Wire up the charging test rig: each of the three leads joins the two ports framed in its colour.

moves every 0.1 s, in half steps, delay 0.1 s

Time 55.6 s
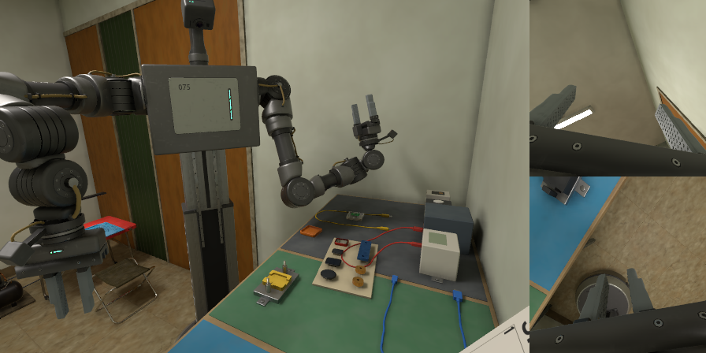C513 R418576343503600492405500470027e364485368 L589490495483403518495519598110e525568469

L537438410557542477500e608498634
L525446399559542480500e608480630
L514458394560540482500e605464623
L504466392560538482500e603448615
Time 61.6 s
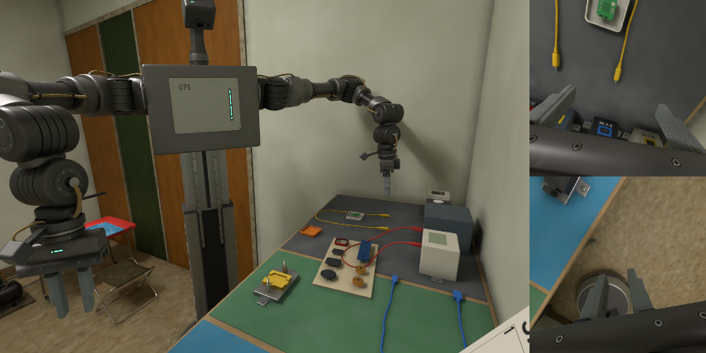C513 R418576343502600492405500470027e364485368 L618579498506600497542500591110e594478549

L500536500500500500460
L500560500500500500460
L500574498500500500460
L500568498500502500460
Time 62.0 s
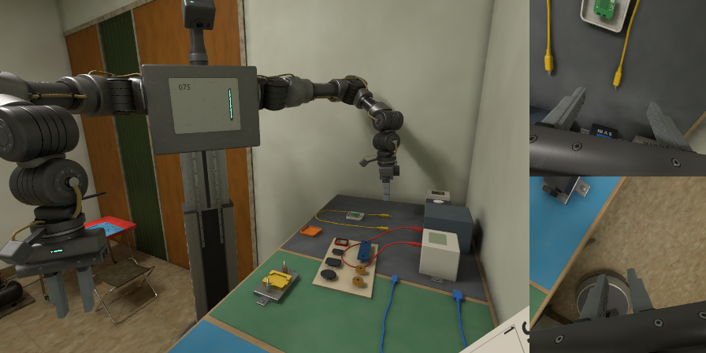C513 R418576343502600492405500470027e364485368 L618587498506600497542500591077e595479546

L500550498500502500460
L500524500500500500468
L498508501
hold
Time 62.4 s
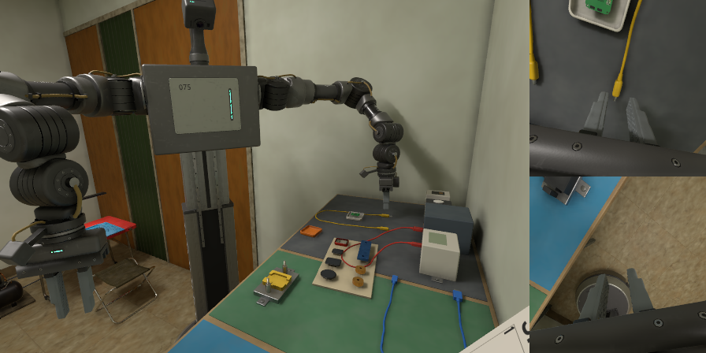C513 R418576343502600492405500470027e364485368 L618596498506600497543500590024e598483540

hold
hold
L500512500
L498524500
L496538499
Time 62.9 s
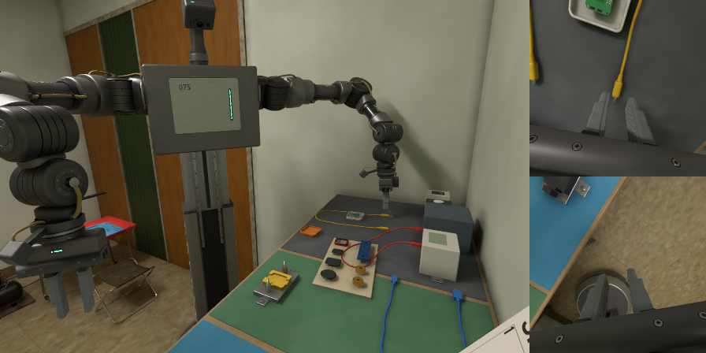C513 R418576343502600492405500470027e364485368 L618597498506600497543500590024e598483540

L499542498
L499536498
L498524500
hold
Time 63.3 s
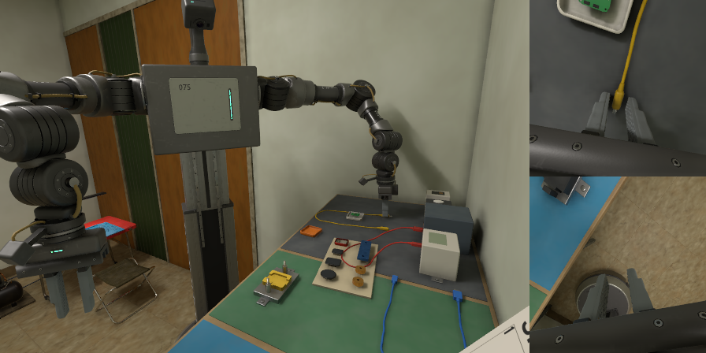C513 R418576343502600492405500470027e364485368 L617605498506600497543500590024e600487535

L500502502
hold
hold
hold
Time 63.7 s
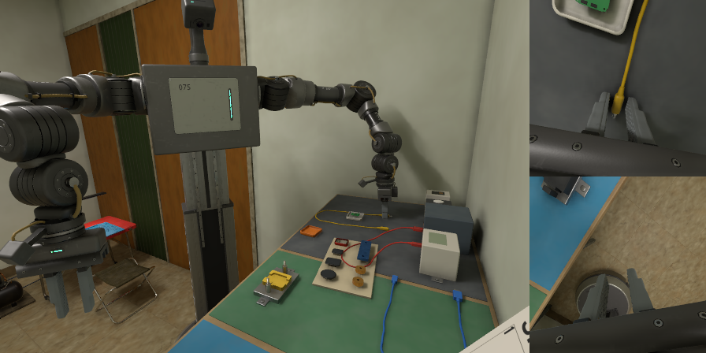C513 R418576343502600492405500470027e364485368 L617606498506600497543500590024e600487535

L500500500500500500476
hold
hold
hold
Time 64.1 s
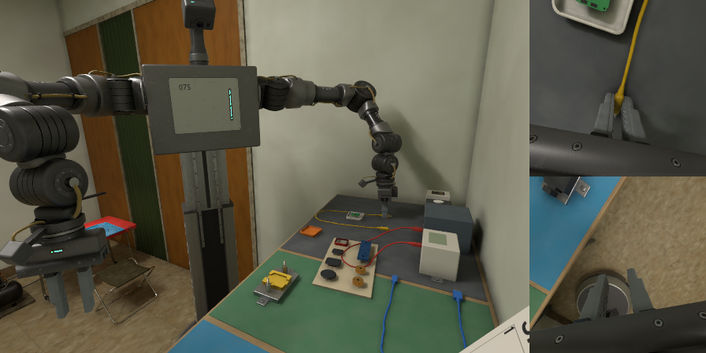C513 R418576343502600492405500470027e364485368 L617606498506600497543500590011e600487535

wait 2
L500490500
L500474500
L502450500
L505424505
